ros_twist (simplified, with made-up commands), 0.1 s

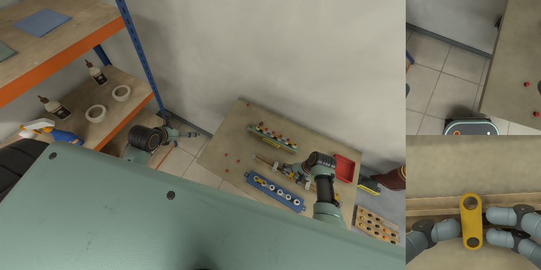R 418 -377 872, 0 0 -100, 26 97 0, 23, tips 0 -20 129, 12 19 130, -12 19 131. L 394 204 1095, 60 -17 -78, -2 -98 20, 126, tips 0 75 145, 12 -74 147, -12 -74 147. Base. Camera 113 18 1687, 44 13 -89, 29 -96 0

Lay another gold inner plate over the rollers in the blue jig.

right_twist: {linear: {x: 0.000, y: 0.000, z: 0.000}, angular: {x: 0.00, y: 0.00, z: 0.00}}
right_gripper: {position: 0.022}
right_thumb: {thumb_x: 0.000, thumb_y: 0.000, thumb_z: 0.000}
right_index: {index_x: 0.000, index_y: 0.000, index_z: 0.000}
right_middle: {middle_x: 0.000, middle_y: 0.000, middle_z: 0.000}
left_twist: {linear: {x: 0.000, y: 0.000, z: 0.000}, angular: {x: 0.00, y: 0.00, z: 0.00}}
left_gripper: {position: 0.126}
left_thumb: {thumb_x: 0.000, thumb_y: 0.000, thumb_z: 0.000}
left_index: {index_x: 0.000, index_y: 0.000, index_z: 0.000}
left_middle: {middle_x: 0.000, middle_y: 0.000, middle_z: 0.000}
cmd_vel: {linear: {x: 0.000, y: 0.000}, angular: {z: 0.00}}
